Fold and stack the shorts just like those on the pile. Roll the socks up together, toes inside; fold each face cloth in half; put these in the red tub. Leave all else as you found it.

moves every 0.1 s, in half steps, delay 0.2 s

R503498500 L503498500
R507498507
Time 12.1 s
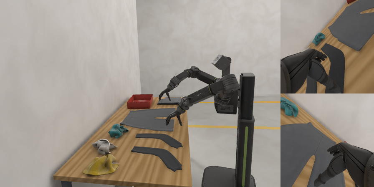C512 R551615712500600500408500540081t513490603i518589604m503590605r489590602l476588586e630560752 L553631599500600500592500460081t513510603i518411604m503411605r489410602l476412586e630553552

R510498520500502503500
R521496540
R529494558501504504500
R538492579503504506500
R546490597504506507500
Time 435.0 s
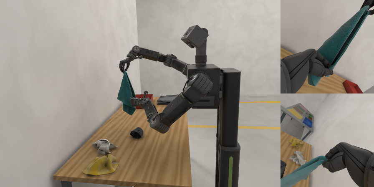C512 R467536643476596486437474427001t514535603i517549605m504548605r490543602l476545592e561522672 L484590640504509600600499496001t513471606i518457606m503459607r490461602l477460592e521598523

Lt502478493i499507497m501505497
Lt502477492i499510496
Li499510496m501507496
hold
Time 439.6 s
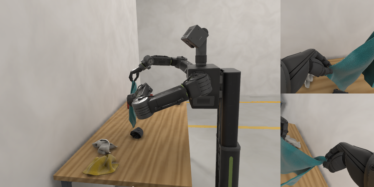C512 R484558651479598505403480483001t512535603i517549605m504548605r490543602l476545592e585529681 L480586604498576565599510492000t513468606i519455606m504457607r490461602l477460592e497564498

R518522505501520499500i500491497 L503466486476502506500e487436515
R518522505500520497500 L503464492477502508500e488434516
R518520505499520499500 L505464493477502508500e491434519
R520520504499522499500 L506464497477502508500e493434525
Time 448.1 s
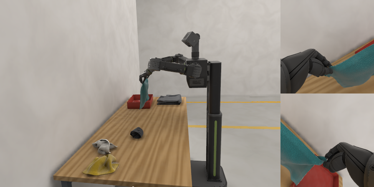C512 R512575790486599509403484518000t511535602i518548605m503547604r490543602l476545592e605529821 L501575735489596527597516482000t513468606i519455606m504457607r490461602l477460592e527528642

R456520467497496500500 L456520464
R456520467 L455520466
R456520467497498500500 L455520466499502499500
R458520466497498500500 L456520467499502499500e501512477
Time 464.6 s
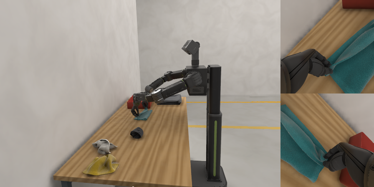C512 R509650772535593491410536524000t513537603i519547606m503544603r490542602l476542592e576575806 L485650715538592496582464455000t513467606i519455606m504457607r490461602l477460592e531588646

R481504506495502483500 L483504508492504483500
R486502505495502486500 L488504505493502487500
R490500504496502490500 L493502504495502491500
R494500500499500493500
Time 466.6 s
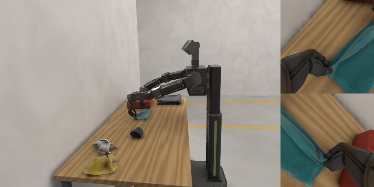C512 R505651774548587486417550524000t512537603i519547606m503544603r490542602l476542592e570576800 L481651716550586489575451455000t513467606i519455606m504457607r490461602l477460592e532585663

R501496499t501502499i499496498m500502501r499504500l500504500
Rt500490501i499505499m500509501r499513501l499514501
R500494500t501493502i500502500m500505502r500507500l500506500
Rt501486502i500508500m500509501r501507500l501510500
Rt500494501i500504500m500503501r501503499l501503499
R501494499t500491500i500508500m500507500r500508500l501507499
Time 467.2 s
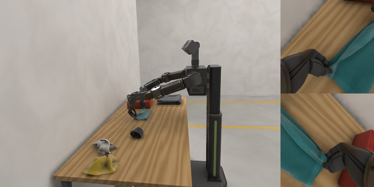C512 R505651774548587486417550524008t512530604i518550605m503551605r489551603l476551593e570576800 L481651716550586489575451455000t513467606i519455606m504457607r490461602l477460592e532585663

Rt500499500i500501500m500501500r500503500l500502499
R501494499t500495500i500505500m500506500r500507500l500507500
R503494500t500499500i500501500m500502500r500502500l500503500
R506490500502500511500t500493500i500507500m500507500r500507500l500508500
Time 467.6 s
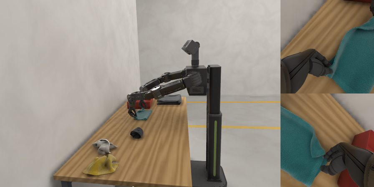C512 R505650774548587486417550524021t513522605i518556605m503556605r490556602l477557591e570576800 L481651716550586489575451455000t513467606i519455606m504457607r490461602l477460592e532585663

R510486499506498521500t500499500i500501500m500501500r500501500l500501500
R513482499509498530500t500494500i500506500m500506500r500506500l500506500
R514480495509496533500t500499500i500501500m500501500r500501500l500501500e534486534
R514480495508496536500t500495500i500505500m500505500r500505500l500505500e537484534
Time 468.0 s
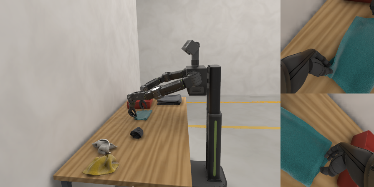C512 R505649774543590488414544524030t512518605i518561605m503561605r490561602l477563592e574575804 L481652716550586489575451455000t513467606i519455606m504457607r490461602l477460592e532585663

R516480494508496536500t500498500i500501500m500501500r500501500l500501500
R516480496508496536500t500496500i500503500m500503500r500503500l500503500
R517480495507496534500t500498500i500501500m500501500r500501500l500501500
R517480495507496534500t500497500i500502500m500502500r500502500l500502500
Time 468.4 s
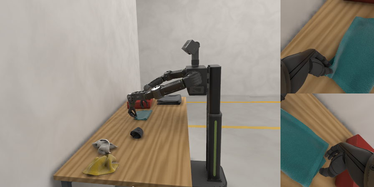C512 R506647774525597494407526524037t512515605i518564605m503564605r490565602l477567592e580572809 L481651716550586489575451455000t513467606i519455606m504457607r490461602l477460592e532585663

R516482494508498536500
R514482495508498536500i500502500m500502500r500502500l500502500
R514482495508496536500t500498500i500502500m500502500r500502500
R514482495508496536500
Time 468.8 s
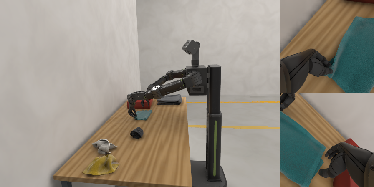C512 R508644774506600498403507524042t512512605i518566605m503566605r490566602l477568592e586573813 L481651717550586489575451455000t513467606i519455606m504457607r490461602l477460592e532585663

R514484495507496534500
R513486496505498526500
hold
hold
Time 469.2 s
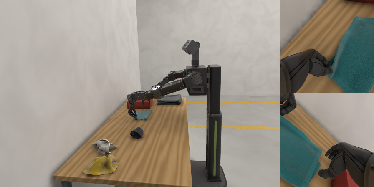C512 R509642774488599503403487522045t512511605i518568605m503568605r489568602l477570592e592575816 L481651717550586489575451455000t513467606i519455606m504457607r490461602l477460592e532585663

hold
hold
hold
R494498497
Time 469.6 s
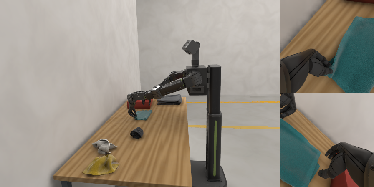C512 R510641774483599503404483521045t512510605i518568605m503568605r489568602l477570592e593576816 L481652717550586489575451455000t513467606i519455606m504457607r490461602l477460592e532585663

R489498497501500499500i500501500m500501500r500501500l500501500
R480498494501498499500
R473498492500498497500t501499500l500502500
R465500491499498496500i500501500r500501500e465494483
R459502491500498494500t500498500i500501500m500501500r500501500
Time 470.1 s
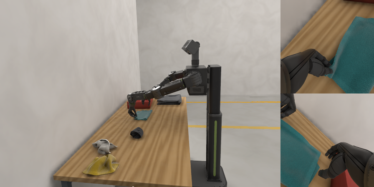C512 R508641773484599503404483521046t512510605i518568605m503569605r489569602l476571592e590576815 L481651717550586489575451455000t513467606i519455606m504457607r490461602l477460592e532585663

R454502491500498494500t500499500
R452502490500498494500t500498500i500502500m500502500r500502500l500501500
R452504490500498494500t500499500
R452506490500498494500t500498500r500502500l501501500
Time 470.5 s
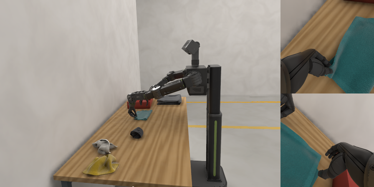C512 R501641772487599503403487520048t513509605i518569605m503569605r489570602l476572592e584575812 L481651717550586489575451455000t513467606i519455606m504457607r490461602l477460592e532585663

R452508490499498493500
R454510491499498493500t500498500i500502500m500502500r500502500l500502500
R456514491498496491500
R458518493498496491500t500498500i500503500m500503500r500502500l500501500
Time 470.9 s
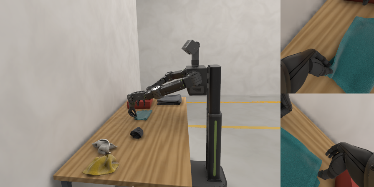C512 R494643771491600502402491519051t513507605i518571605m503571605r489572602l477573592e578576807 L481651716550586489575451455000t513467606i519455606m504457607r490461602l477460592e532585663

R463526493499496490500l500501500e459504462
R471532495499496490500e463506463
R480540496
R489542500
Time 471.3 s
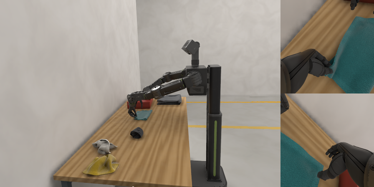C512 R487646770496600501401496517055t512506605i518574606m503574605r489574602l477575592e572576802 L481651716550586489575451455000t513467606i519455606m504457607r490461602l477460592e532585663

R496542498
R499538499
R501530499
R501522499
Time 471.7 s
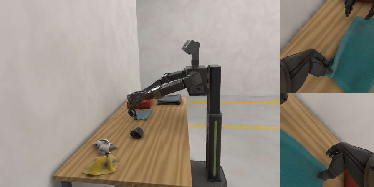C512 R485653770499600501401499516056t512505605i518574605m503574605r489574602l477576592e570579799 L481651716550586489575451455000t513467606i519455606m504457607r490461602l477460592e532585663

R503514497
hold
hold
hold
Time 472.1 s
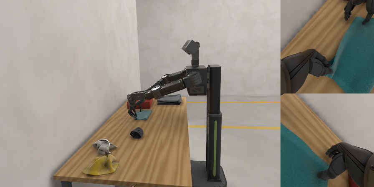C512 R485657770498600501401498516056t512505605i518574605m503574605r489574602l477576592e570581798 L481651716550586489575451455000t513467606i519455606m504457607r490461602l477460592e532585663

hold
R501500499
hold
R501502499
hold
R501502499t501499499
Rt500502500i500498500m500498500r500498500l500498500
R504502499t500503500m500499500r500495500l500495500
R506502497t501509500i499495500m500497500r500494500l500494500
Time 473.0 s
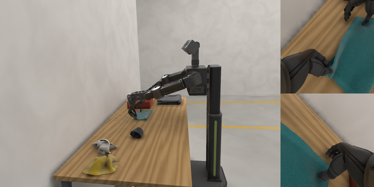C512 R485657770499600501401498516057t512505604i518574605m503574605r489574602l477575592e570581797 L481651716550586489575451455000t513467606i519455606m504457607r490461602l477460592e532585663

R507502499t500505500m500496500r500497500l500499499
R507502499t501505500i500498500m500498500r500497500l500498499
R507502499t500502500i500499500m500498500l500503499
R509502498t500505500i500495500m500495500r500496500l500497500
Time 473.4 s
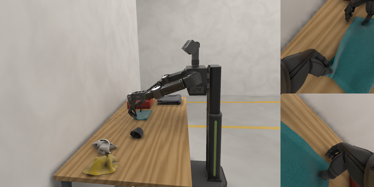C512 R485657770499600501401499516049t512509604i517569606m503570605r489568602l477569592e570582798 L481651716550586489575451455000t513467606i519455606m504457607r490461602l477460592e532585663

R509502498t500505500i500495500
R509502498t500505500i500495500m500495500r500496500l500496500
R509502498t500505500i500496500m500496500l500497500
R509502498i500495500m500495500r500496500l500496500
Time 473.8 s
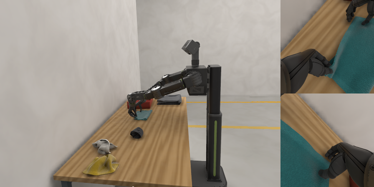C512 R486657770499600501401499516040t512512604i517565606m503565605r489565602l477567592e571582798 L481651716550586489575451455000t513467606i519455606m504457607r490461602l477460592e532585663

R509502498t500504500m500495500l500496500
R508502500t501504500i500495500m500495500r500495500l500496500
R508502500t501504501l500496500
R510502499t501504501i500495500m500495500r500495500l500496500
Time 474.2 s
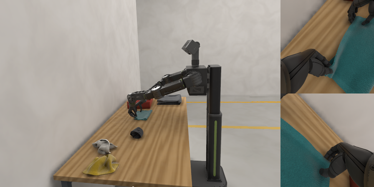C512 R487657769499600501401498516031t512516604i517559606m503560605r489560602l477562592e571582799 L481651716550586489575451455000t513467606i519455606m504457607r490461602l477460592e532585663

Rt500504500l500496500
R509504498t500505500i500496500m500495500r500496500l500495500
R509504498t500506500r500497500
Ri500496500m500496500r500495500l500495500
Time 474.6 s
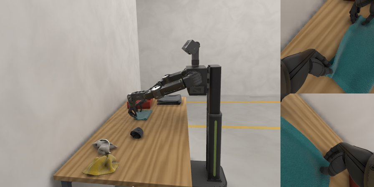C512 R488657769499600501401498516022t513520605i517555606m503555605r489555602l477557592e572582800 L481651716550586489575451455000t513467606i519455606m504457607r490461602l477460592e532585663

R507504499t500505500
R507502499t500506500i500495500m500495500r500495500l500495500
R507504499t500506500
R507504499t500507500i500494500m500495500r500495500l500495500
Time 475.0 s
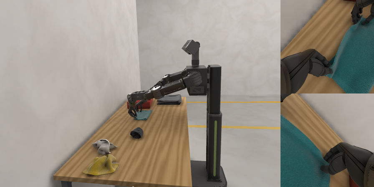C512 R489657769499600501401498516014t513524605i517551606m503551606r489550602l477552592e572582800 L481651716550586489575451455000t513467606i519455606m504457607r490461602l477460592e532585663

R507504499t500508499i500493499m500494499r500495500l500494500
R507502499t500508499i500493499m500494499r500494500l500494500
R507504499t500504499i500493499m500493499r500494500l500494500
Ri500493498m501493499r500494500l500494500
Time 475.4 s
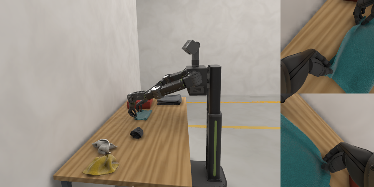C512 R490657769498600501401498516006t512528605i518546606m503546606r489545602l476546592e573582801 L481651716550586489575451455000t513467606i519455606m504457607r490461602l477460592e532585663

Rt500502499i500497499m501493499
R504502499t501508498i500496499m501497499
Rt501515496i499493498m500497498
Rt502520493i499490496m500496496
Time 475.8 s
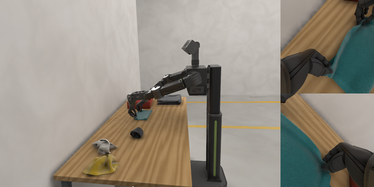C512 R490657769498600501401498516004t513527605i518544606m503543607r489539603l476540592e573582801 L481651716550586489575451455000t513467606i519455606m504457607r490461602l477460592e532585663

Rt502520493i499490496m500494496
Ri499490496
hold
Rm501495498
hold
R504498499 L503496497
R506494497499500499500 L506494497
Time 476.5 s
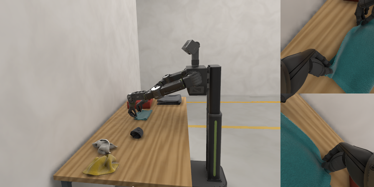C512 R491657769498600501401498516000t513531605i519544606m503543606r489539602l476540592e573582801 L481651716550586489575451455000t513467606i519455606m504457607r490461602l477460592e532585663

R509488498500502497500 L506492497501500501500
R510484499499502496500 L509490498503500503500
R513478496500504494500 L509488498
R516474496499504493500 L509488498503498506500
R519472497499504493500 L509486498
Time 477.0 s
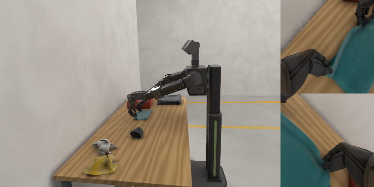C512 R492656769500600500401500516000t513531605i519544606m503542606r489539602l476540592e574581802 L481651716549586489575452455000t513467606i519455606m504457607r490461602l477460592e532585660

R519472497499504493500 L510486496503498506500
R521474497499504493500 L511486498503500506500
R523476495498504491500 L511486498503500506500
R524478494498504491500 L511486498503500506500
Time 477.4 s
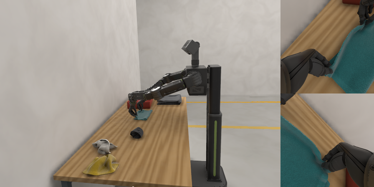C512 R494652769504600500402504519000t513531605i519544606m503542606r489539602l476540592e575578804 L482649716547588491577454455000t513467606i519455606m504457607r490461602l477460592e531585655

R526480495498504491500 L513486496503498506500
R528482496499504493500 L514486498504498504500
R528484496499504496500 L514488498504498504500
R530486494499504496500 L514490498
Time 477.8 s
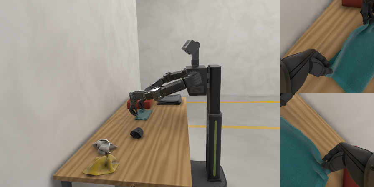C512 R498649768508600498403508521000t513531605i519544606m503542606r489539602l476540592e576576806 L483647716544589492578457455000t513467606i519455606m504457607r490461602l477460592e530585651

R531488496499504496500 L514490498503500503500
R533490494499504496500 L514492498
R531490496 L514492498503500503500
R531492496500504497500e508490509 L513492496e498494489
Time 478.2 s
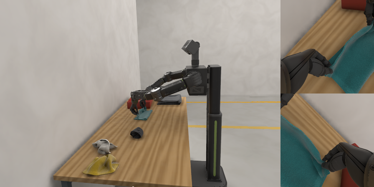C512 R502647767510599497403510523000t513531605i519544606m503542605r489539602l476540592e578575808 L485645716542590494579460455000t513467606i519455606m504457607r490461602l477460592e530585648

R531492496499504496500 L514492498501500504500
R533492494 L514490498
R533492494499502496500 L516492496
R533492494499502496500 L516492496501498501500
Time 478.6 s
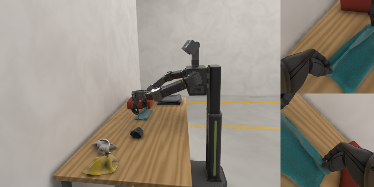C512 R507646767512599497404512525000t513531605i519544606m503542605r489539602l476540592e580574809 L487644716541591494580461454000t513467606i519455606m504457607r490461602l477460592e530585645

R531492496499504496500 L516492496503498503500
R531492496499504496500 L514492498
R531494496500506494500 L513492496501500504500
R524496497499506490500 L509496498
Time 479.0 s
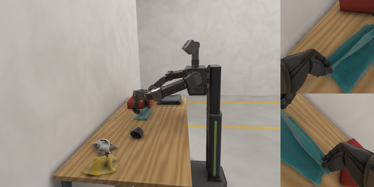C512 R512645766514599496405514526000t513531605i519544606m503542605r489539602l476540592e582574811 L489643716540592495581463455000t513467606i519455606m504457607r490461602l477460592e530585643

R516500499496508484500 L503500500
R503506503494508481500 L494506503499502496500
R491514505494508481500 L486512505497502494500
R484518506494506481500 L480516508496502493500
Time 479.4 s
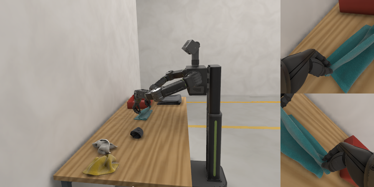C512 R516644766519598494407520529000t513531605i519544606m503542605r489539602l476540592e582573811 L490643716538592496581464455000t513467606i519455606m504457607r490461602l477460592e530585642

R481518509495506483500 L478518509496500493500
R480518508495504483500 L479518506496500493500
R481518509494504484500 L480520505496500493500
R483520505495502486500 L480520505496502493500
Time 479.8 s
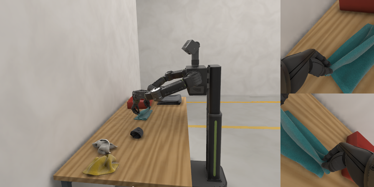C512 R513647767529595490410530532000t513531605i519543606m503542605r489539602l476540592e579574808 L487646717542590493579460455000t513467606i519455606m504457607r490461602l477460592e530585649

R484520506495502486500 L481522506496502493500
R484522506496500487500 L483524505496502493500
R486522505496500487500 L484524504496502493500
R487520504495500488500 L487522504497500494500
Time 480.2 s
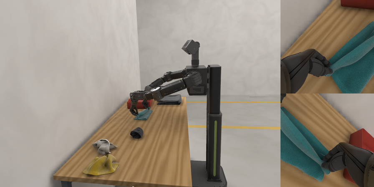C512 R510650768536592487414539532000t513531605i519543606m503542605r489539602l476540592e576576805 L483649718546588491577455455000t513467606i519455606m504457607r490461602l477460592e531586658

R489516502496500490500 L490520501497500494500
R491512502496500493500 L493516501
R494508500497500494500e482500484 L497512500
Re488498490
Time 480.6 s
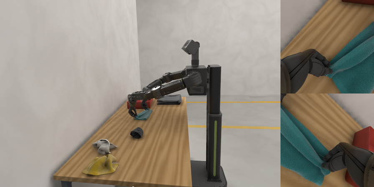C512 R508654769542589484416545531000t513531605i519543606m503542605r489539602l476540592e573578802 L481653719550586490575451455000t513467606i519455606m504457607r490461602l477460592e534585668

hold
R501500499
hold
hold
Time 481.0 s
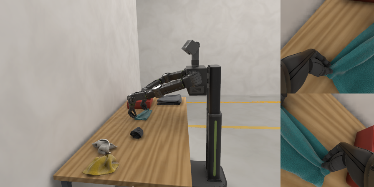C512 R508654769544588483417547530000t513531605i519543606m503542605r489539602l476540592e572577801 L480654720550586489575451456000t513467606i519455606m504457607r490461602l477460592e535585672

R504494499501500501500 L506494495
R506490497503500503500 L509488495500500503500
R507482496503498506500 L512482492501500504500
R509476495502498509500 L517476489504500507500
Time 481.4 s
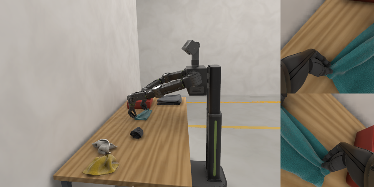C512 R508654769544589484417547531000t513531605i519543606m503542605r489539602l476540592e572577802 L480654720550586489575451456000t513467606i519455606m504457607r490461602l477460592e534585670

R510470493504496510500 L522470488505498509500
R513464493504496513500 L526466487505498512500
R517462492505496514500 L529464487507498513500e485492422
R520462492505496514500 L529464487507498513500
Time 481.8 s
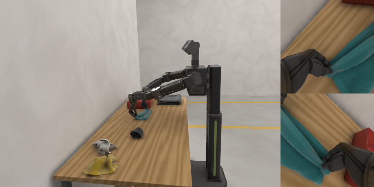C512 R509650769539591486414542530000t513531605i519543606m503542605r489539602l476540592e574575804 L483650719546588491577455455000t513467606i519455606m504457607r490461602l477460592e531586658

R520462492505496514500 L532464487508498512500
R520464492505496514500 L532464487509498513500
R522464491505494514500 L532466487508498514500
R524468491505494514500 L533466489508498514500
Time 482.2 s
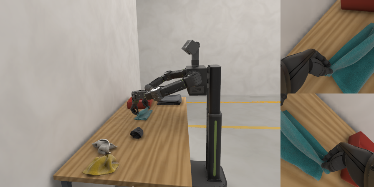C512 R511645768532594489410534529000t513531605i519543606m503542605r489539602l476540592e578572808 L487645717539592495581463455000t513467606i519455606m504457607r490461602l477460592e530584646

R526470490506494516500 L534468487507498513500
R526472490505496517500 L534470487508498514500
R527474491505496517500 L536472486508498514500
R529476490505496517500 L539474486508498514500
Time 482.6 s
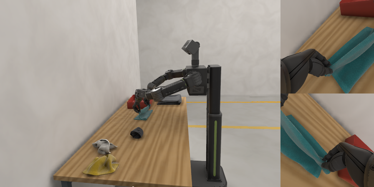C512 R515640767524597493407525527000t513531605i519543606m503542606r489539602l476540592e582570811 L491640716531595499584472454000t513467606i519455606m504457607r490461602l477460592e530583637

R532480490505494517500 L539476486508498514500
R533484489504494516500 L542478486508498514500
R533486489504494516500 L542480486508498514500
R533488489502494514500 L542482486508498514500
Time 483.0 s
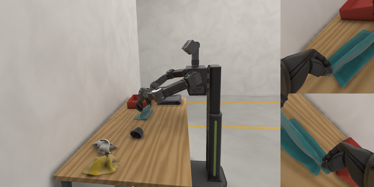C512 R519637765515599496404515525000t513531605i519544606m503542606r489539602l476540592e586570814 L497636714523597503587481454000t513467606i519455606m504457607r490461602l477460592e531583629

R536488489504494513500e523496514 L540484485508498514500
R537490490504494513500e522494512 L542484486508498514500
R539490489504494513500 L543484485508498514500
R539490489502494514500 L543486485508498514500e511500468
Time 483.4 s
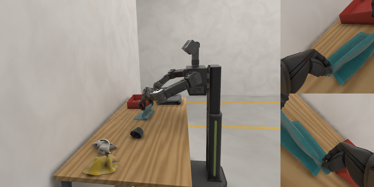C512 R524635764507600499403508522000t513531605i519544606m503542606r489539602l476540592e590570816 L503634712515599508589490455000t513467606i519455606m504457607r490461602l477460592e533584623

R539492489502494514500 L544488486508498514500
R541494489502494514500 L544490486508498514500
R541496489504494516500 L544492486508498514500
R541496489504494516500 L544492486508498514500
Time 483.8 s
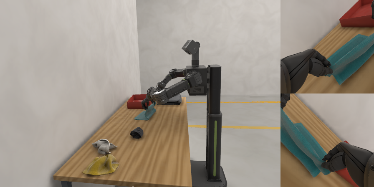C512 R529634763500600500402500519000t513531605i519544606m503542606r489539602l476540592e595570818 L509632710507599512590499456000t513467606i519455606m504457607r490461602l477460592e535585618

R541496489503494519500 L544494486508498517500
R544500489503494519500 L544498486509498519500
R544506489503494521500 L544504486509498519500
R544512489503494521500 L544508486509498519500
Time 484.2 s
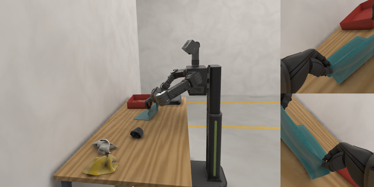C512 R535633761490599502402490516000t513531605i519544606m503542606r489539602l476540592e600572820 L515631708498599516590509457000t513467606i519455606m504457607r490461602l477460592e538587614

R541516489503494521500 L543512488509496519500
R540520490502494520500 L541514489509496519500
R539522489502494520500 L539516489509498519500
R537524490501494518500 L536518489509498519500e523526487
